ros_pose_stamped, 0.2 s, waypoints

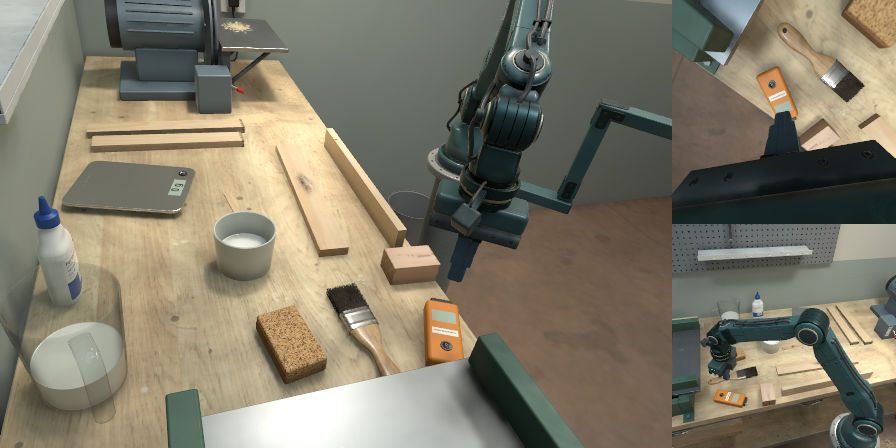R 505 82 147, 0 0 -100, 15 -99 0, 0. Camera 1043 102 554, -76 -29 -58, -44 89 12
pose: {position: {x: 0.5047, y: 0.0824, z: 0.1471}, orientation: {x: 0.997, y: 0.074, z: -0.001, w: 0.001}}
gripper: {position: 0.0000}

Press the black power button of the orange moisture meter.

pose: {position: {x: 0.5176, y: 0.0953, z: 0.1031}, orientation: {x: 0.998, y: 0.057, z: -0.002, w: 0.001}}
gripper: {position: 0.0002}
